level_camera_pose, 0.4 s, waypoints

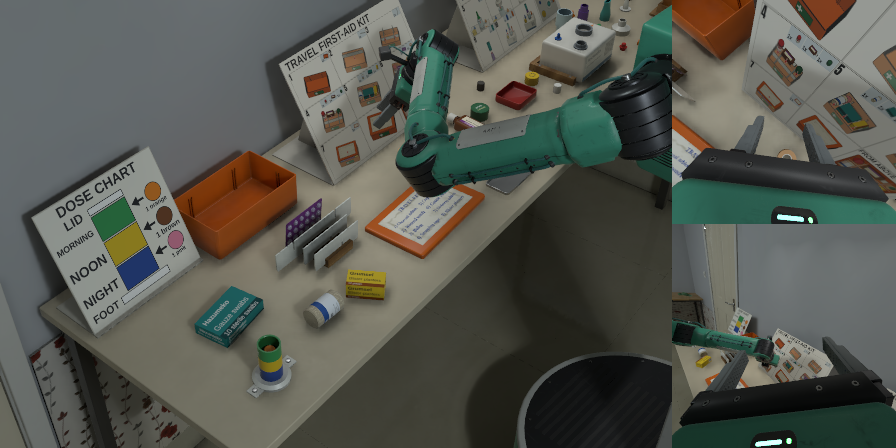R 459 837 1810, -100 7 -6, -8 -33 94, 110. L 85 1187 1758, -56 83 9, 16 0 99, 58. Base. Camera 1319, -1 65 76, 100 1 0
R615709702400507494492467594110 L521797689444583509516500599058 B500500500

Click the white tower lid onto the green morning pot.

R615709703400507494492467594110 L522797690444583509516500599058 B517426462
